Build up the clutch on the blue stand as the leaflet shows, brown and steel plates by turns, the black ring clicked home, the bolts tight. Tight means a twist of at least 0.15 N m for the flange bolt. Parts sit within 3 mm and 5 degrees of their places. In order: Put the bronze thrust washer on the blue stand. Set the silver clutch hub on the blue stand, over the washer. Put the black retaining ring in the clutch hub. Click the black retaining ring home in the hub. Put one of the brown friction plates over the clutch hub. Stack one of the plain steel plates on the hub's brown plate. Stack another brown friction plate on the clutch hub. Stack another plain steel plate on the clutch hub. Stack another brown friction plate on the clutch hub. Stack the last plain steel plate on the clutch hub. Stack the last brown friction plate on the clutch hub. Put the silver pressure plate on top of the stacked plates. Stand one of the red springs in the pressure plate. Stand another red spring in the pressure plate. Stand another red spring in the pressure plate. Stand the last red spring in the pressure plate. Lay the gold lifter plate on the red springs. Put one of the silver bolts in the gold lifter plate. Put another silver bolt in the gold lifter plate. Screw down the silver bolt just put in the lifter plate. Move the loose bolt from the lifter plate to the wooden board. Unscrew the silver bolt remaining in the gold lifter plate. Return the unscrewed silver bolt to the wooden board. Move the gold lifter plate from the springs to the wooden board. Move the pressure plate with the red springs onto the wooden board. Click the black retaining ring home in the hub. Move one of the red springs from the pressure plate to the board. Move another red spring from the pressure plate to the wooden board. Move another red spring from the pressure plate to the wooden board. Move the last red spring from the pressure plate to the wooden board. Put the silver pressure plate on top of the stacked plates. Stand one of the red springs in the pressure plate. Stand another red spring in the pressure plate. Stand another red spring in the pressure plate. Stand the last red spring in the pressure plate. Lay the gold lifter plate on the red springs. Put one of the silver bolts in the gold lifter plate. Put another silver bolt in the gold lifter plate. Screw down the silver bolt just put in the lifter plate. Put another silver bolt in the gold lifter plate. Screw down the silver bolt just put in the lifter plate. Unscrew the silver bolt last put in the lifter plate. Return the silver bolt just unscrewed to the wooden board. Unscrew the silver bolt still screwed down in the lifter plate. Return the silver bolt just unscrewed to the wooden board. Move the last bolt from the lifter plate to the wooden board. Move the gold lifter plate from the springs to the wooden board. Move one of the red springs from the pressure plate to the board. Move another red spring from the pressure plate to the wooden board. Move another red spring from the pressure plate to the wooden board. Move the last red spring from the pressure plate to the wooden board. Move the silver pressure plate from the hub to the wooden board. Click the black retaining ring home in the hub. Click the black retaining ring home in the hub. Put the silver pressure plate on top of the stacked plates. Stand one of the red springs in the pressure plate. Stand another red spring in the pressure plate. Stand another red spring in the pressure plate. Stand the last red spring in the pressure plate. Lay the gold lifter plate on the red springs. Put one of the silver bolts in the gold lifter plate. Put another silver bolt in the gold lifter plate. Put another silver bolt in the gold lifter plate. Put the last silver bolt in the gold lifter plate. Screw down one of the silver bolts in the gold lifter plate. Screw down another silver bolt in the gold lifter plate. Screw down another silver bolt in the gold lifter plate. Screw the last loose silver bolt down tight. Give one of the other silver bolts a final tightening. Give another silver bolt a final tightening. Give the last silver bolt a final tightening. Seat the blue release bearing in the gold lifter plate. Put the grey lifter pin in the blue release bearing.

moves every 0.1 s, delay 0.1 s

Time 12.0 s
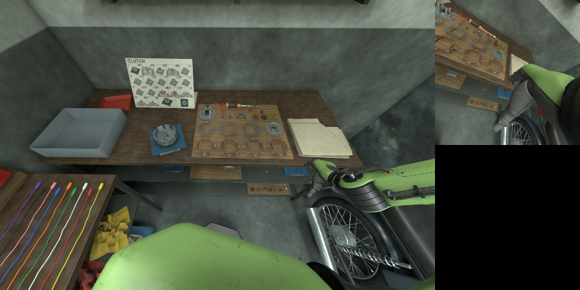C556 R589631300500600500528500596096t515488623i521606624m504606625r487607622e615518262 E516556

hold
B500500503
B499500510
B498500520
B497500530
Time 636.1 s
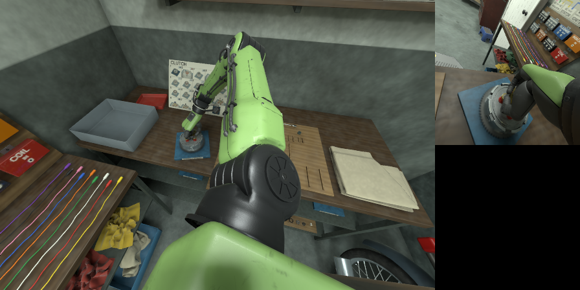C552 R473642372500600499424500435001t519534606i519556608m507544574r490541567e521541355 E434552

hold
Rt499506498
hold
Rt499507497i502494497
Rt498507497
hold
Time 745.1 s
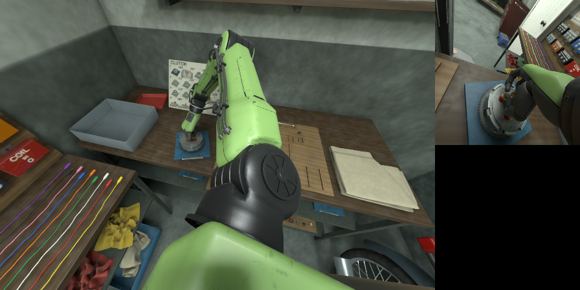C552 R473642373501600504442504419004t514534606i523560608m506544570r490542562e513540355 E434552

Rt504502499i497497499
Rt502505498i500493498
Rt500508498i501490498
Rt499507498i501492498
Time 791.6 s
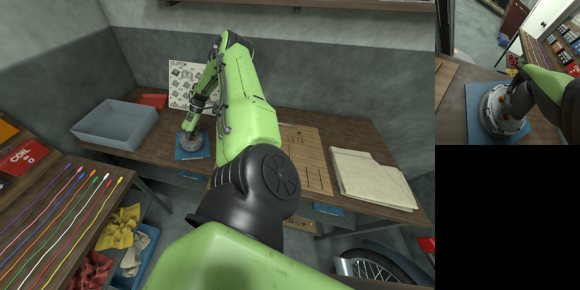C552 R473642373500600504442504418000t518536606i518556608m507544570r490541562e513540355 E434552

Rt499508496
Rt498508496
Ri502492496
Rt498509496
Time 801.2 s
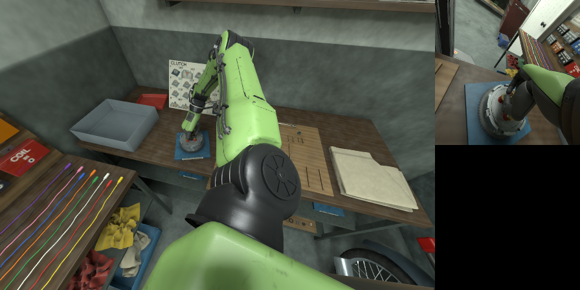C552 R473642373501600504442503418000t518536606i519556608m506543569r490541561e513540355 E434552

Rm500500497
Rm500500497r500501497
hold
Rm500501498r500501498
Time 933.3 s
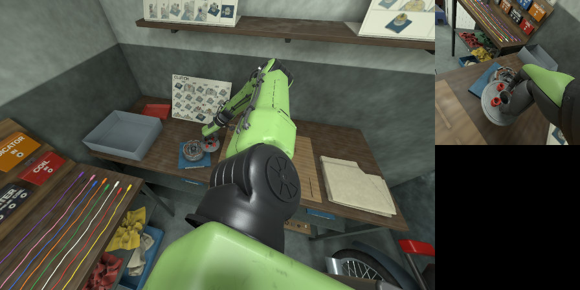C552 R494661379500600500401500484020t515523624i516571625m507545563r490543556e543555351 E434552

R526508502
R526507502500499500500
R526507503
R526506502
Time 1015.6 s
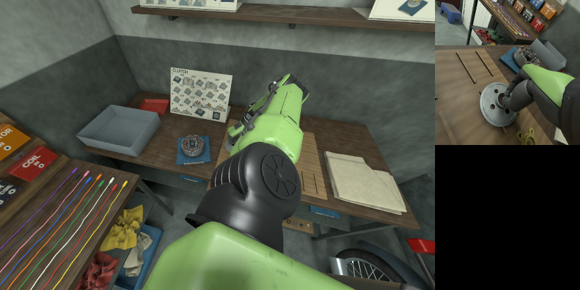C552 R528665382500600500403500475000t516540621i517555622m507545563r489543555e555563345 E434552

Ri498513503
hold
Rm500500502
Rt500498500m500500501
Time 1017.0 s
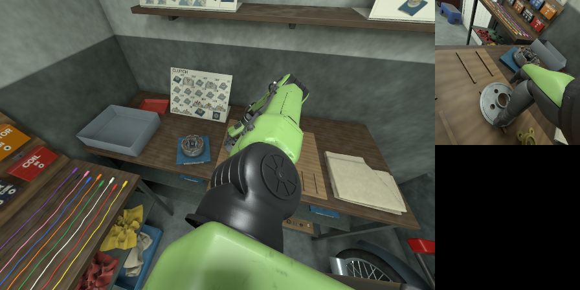C552 R528665382500600500403500475067t516492624i515604624m506543574r490540566e555563345 E434552

Rt500502501i500497501
Rt500515501i500484500
Rt500517498i500482497
Rt500514496i500485493
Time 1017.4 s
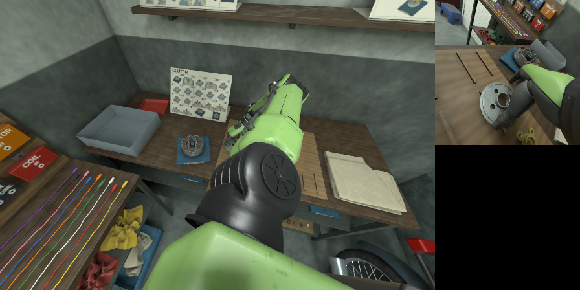C552 R528665382500600500403500475064t515493624i515600625m506543574r490540566e555563345 E434552

Rt500510491i501487484
Rt501511485i501492488
Rt500505491i500497493
Rt500504492i500499497
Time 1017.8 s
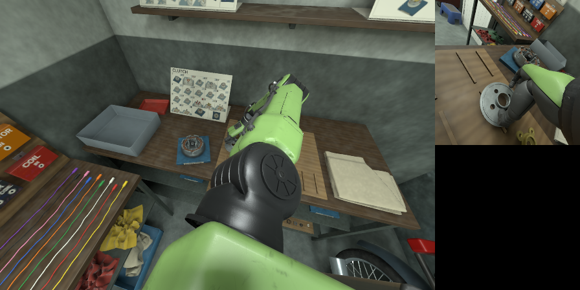C552 R528665382500600500403500475034t516512615i516578610m506543574r490540566e555563345 E434552

Rt499500500i500499499
Rt499499500i500500499
Rt500502500i500499500
Rt500505498i500496499m500500498r500501498
Rt501509497i501493498m500500497r500500497
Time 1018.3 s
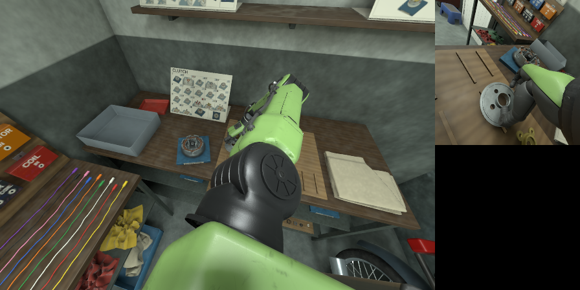C552 R528665382500600500403500475030t515515609i516577608m506543574r490540566e555563345 E434552

Rt501500498i500501500m500500501r499500500
Rr500500501
Rt500497500i499504501r500500502
R500497500500497500500t499497501i499503501
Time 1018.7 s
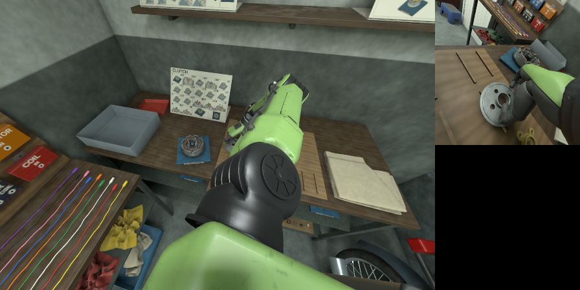C552 R528665382500600500403500475028t516517607i516577608m506543574r490540565e555563345 E434552

R500493501500493500500
R500492501500492500500
R499492500500492500500t500499500
R500494500500494500500
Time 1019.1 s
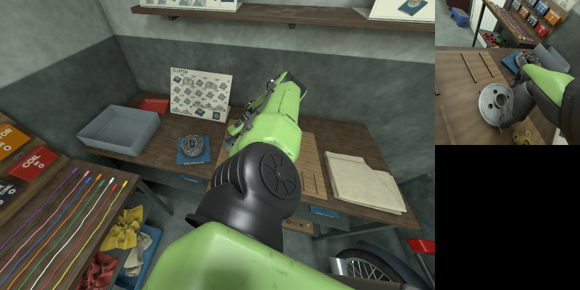C552 R528663382500600500406500467031t515515608i516579609m506543574r490540566e554562346 E434552

R500496501500496500500
R500498500500498500500
hold
hold
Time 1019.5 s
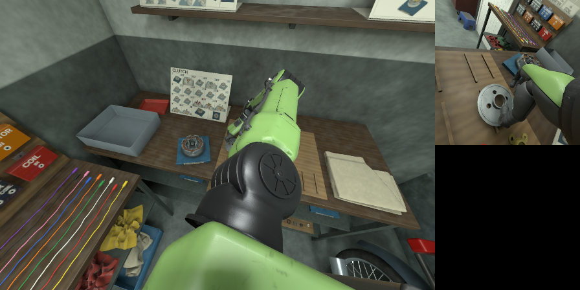C552 R528661383500600500408500461031t516515608i516579609m506543574r490540566e552561347 E434552

hold
R500506500e500506500
R500514500e500514500
R500519500e500519500
R500516500e500517500
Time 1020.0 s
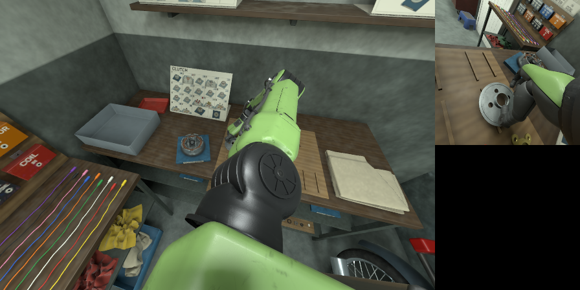C552 R528662383500600500408500462031t516515608i516579609m506543574r490540566e552560347 E434552

R500509500e500510500
hold
hold
hold
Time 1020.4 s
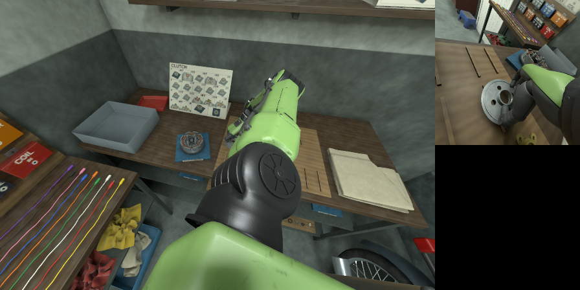C552 R528661383500600500408500462031t516515608i516579609m506543574r490540566e552561347 E434552

hold
hold
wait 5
R500501500
R500502500
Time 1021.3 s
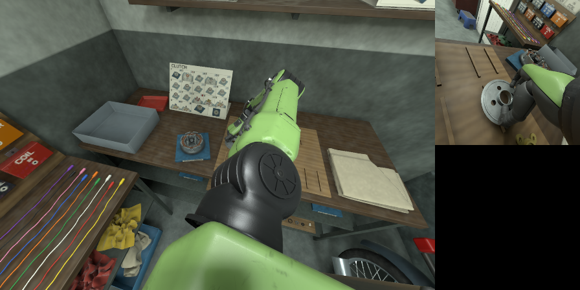C552 R528662383500600500408500462031t516515608i516579609m506543574r490540566e552561347 E434552

R500503500
R500503500e499504500
R499504500e499505500
R499504500e499505500
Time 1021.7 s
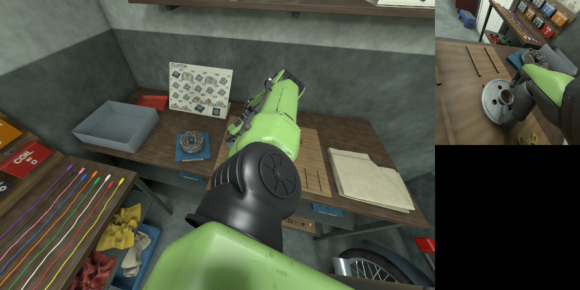C552 R528662383500600500408500462031t516515608i516579609m506543574r490540566e552561347 E434552

R500504500e500504500
R500504500e500504500
R500503499e500504500
R500502500e500502500
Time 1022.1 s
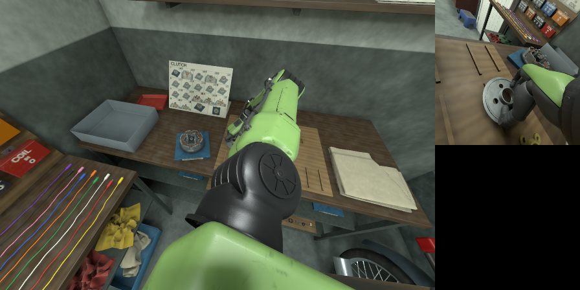C552 R528661383500600500408500462031t516515608i516579609m506543574r490540566e552561347 E434552

hold
R500501500
hold
R500500499
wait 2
Rt501503499i501496499
Rt501505499
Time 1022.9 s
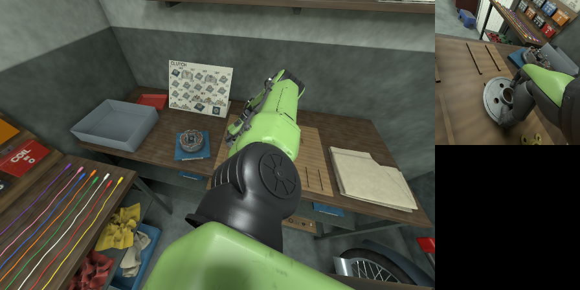C552 R528662383500600500408500462031t516515608i516579609m506543574r490540566e552561347 E434552

Ri501496499
Rt501505500i501495500
Rt500504500i500495500
Ri500495500
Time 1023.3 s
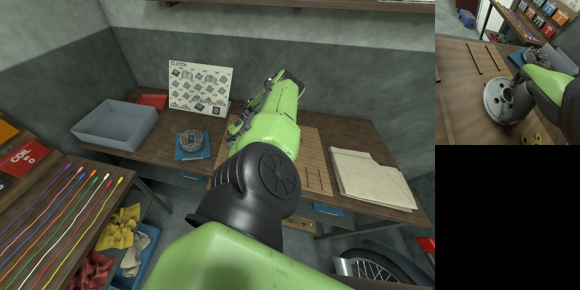C552 R528662383500600500408500462023t517520607i517574608m506543574r490540566e552561347 E434552

Rt500498499i500499499
Rt500501499i501497499m500500498r500500499
Rt500504499i501495498m500500497r500500497
Rt500506499
Rt501507498i501493498m500500497r500500497
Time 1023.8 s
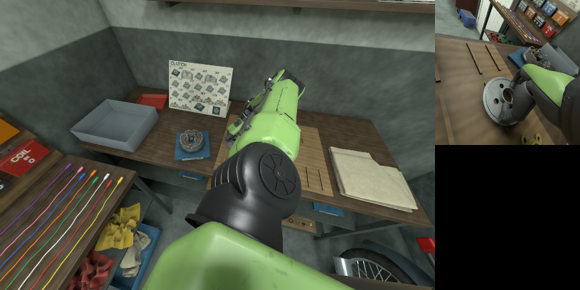C552 R528662383500600500408500462021t517521607i517571607m506543573r490540565e552561347 E434552

Rm500500497r500500497
Rm500500497
Rm500500497r500500497
Rm501500497r500501497
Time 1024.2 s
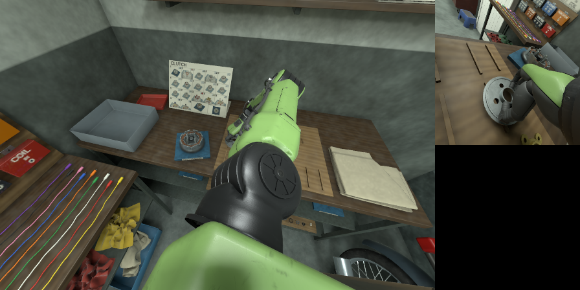C552 R528662383500600500408500462020t517522606i517570607m506543569r490540561e552561347 E434552

hold
Rt500506498m500500497r500501497
R500498500
R500497500
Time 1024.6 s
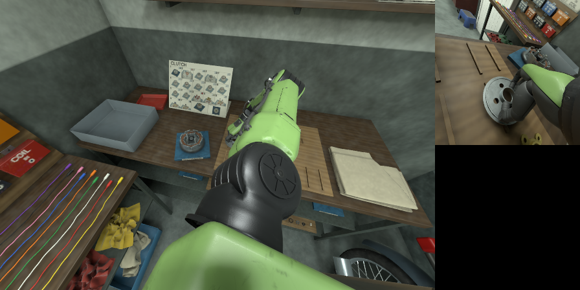C552 R528662383500600500408500462020t517522606i517570608m507543566r490541558e552561347 E434552

R499496500m500501498r500501499
R499495499e500495500
R500495499e500495500
R500495499e500496500
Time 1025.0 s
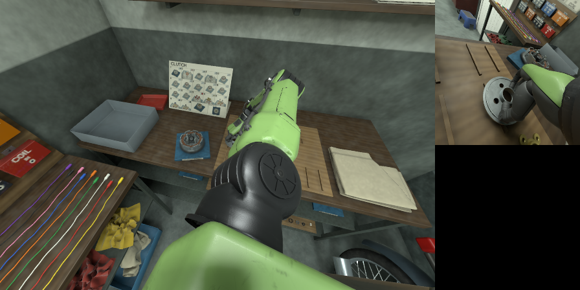C552 R528661383500600500408500461020t517522607i517570608m506544563r490542556e552561347 E434552

R500496500
R500497500
hold
hold
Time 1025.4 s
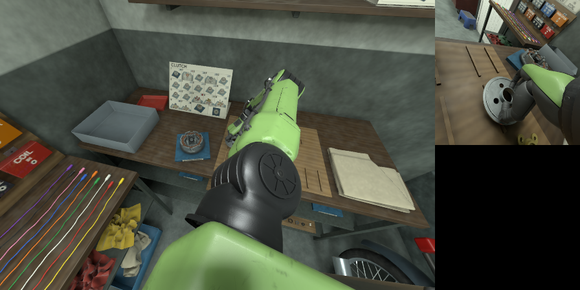C552 R528661383500600500408500462020t517522607i517570608m506544563r490542556e552561347 E434552

hold
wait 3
R500497500
R500490500e500491500
R500482500e500483500
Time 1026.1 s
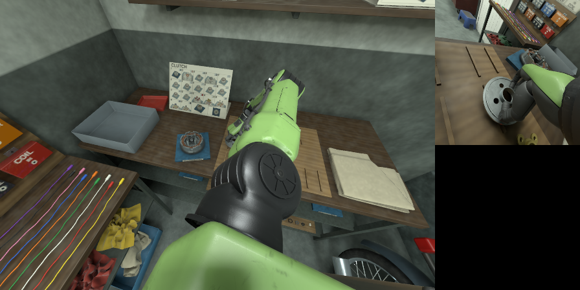C552 R528662383500600500408500462020t517522607i517570608m506544563r490542556e552561347 E434552

R499476499e499478500
R499474499e499477501
R500476499e500478500
R500481499e501480500
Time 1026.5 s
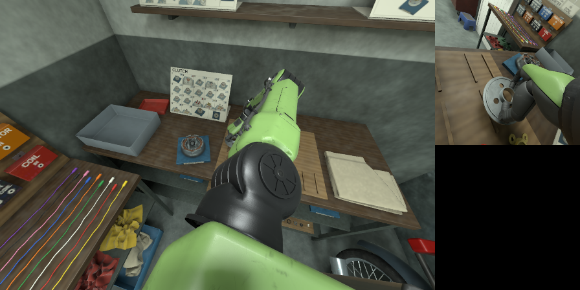C552 R528661383500600500408500461020t517522607i517570608m506544563r490542556e552561347 E434552

R500490499
hold
hold
hold
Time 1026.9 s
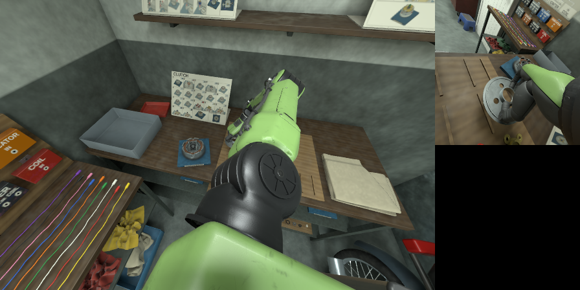C552 R528661383500600500408500461020t517522607i517570608m506544563r490542556e552561347 E434552

hold
R489501498500501500500
R478503497500503500500
R472502497500504500500
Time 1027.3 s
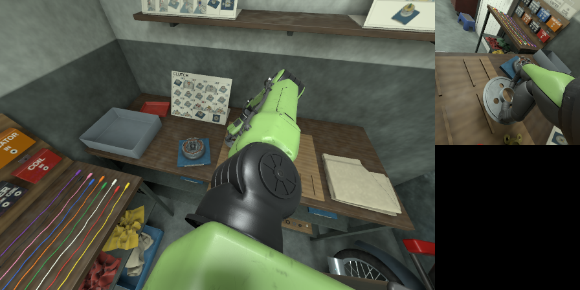C552 R526662382500600500407500462020t517522607i517570608m506544563r490542556e552561348 E434552

R470501498500505500500
R470500498501505500500
R471499497501504500500
R471497497500504500500
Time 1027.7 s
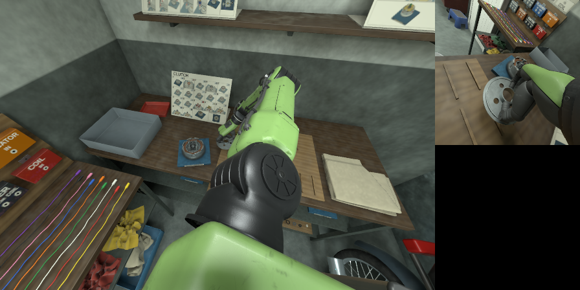C552 R514663381500600500405500469020t517522607i517570608m506544563r490542556e549559349 E434552

R471496497500505500500
R471495497500505501500
R471494497500504501500
R472493497500504500500
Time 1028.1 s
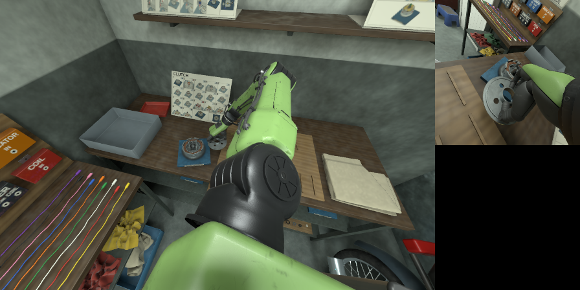C552 R501661380500600500403500475020t517522607i517570608m506544563r490542556e545557351 E434552

R471491497500504500500
R471490497500504500500
R472490497501504500500
R473489497501505501500
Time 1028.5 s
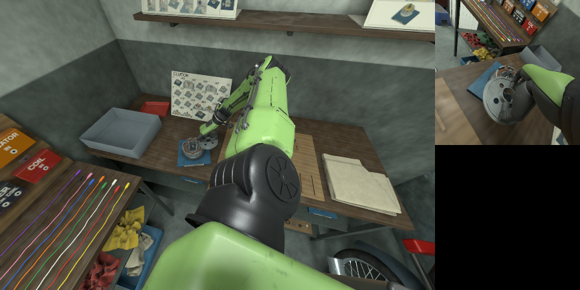C552 R489658379501600500402501481020t517522607i517570608m506544563r490542556e540553352 E434552

R474487497500504501500
R474486497500504500500
R474486498500504500500
R477487498500503501500
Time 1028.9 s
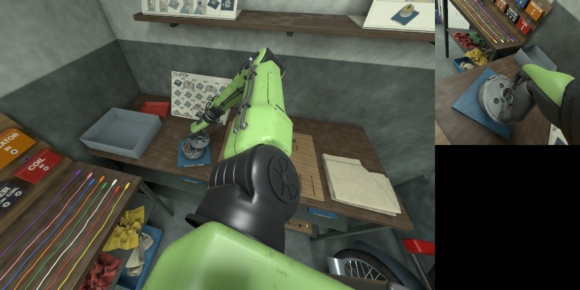C552 R477653378500600500401500487020t517522607i517570608m506544563r490542556e535549354 E434552

R481489498500503501500
R487492498
R492495499500501500500
hold
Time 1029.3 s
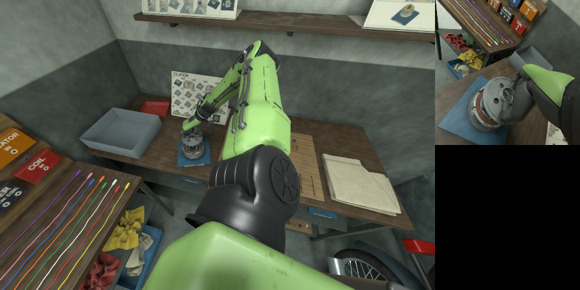C552 R469648377500600500400500492020t517522607i517570608m506544563r490542556e531546354 E434552

R498499500
hold
hold
hold
